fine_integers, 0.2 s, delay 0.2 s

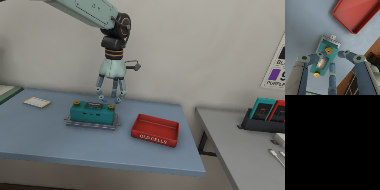R 521 -281 973, 0 0 -100, -99 11 0, 33, tips 0 -25 146, 21 12 147, -22 12 147. Camera -53 -348 1275, 90 -7 -44, -2 -99 12
52137,-28066,97317,20931,-23384,-22,3337,0,-2473,14646,2122,1202,14672,-2168,1232,14694

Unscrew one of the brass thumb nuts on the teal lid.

53269,-27737,96970,19043,-25027,28,3402,0,-2499,14705,2128,1277,14708,-2203,1265,14707
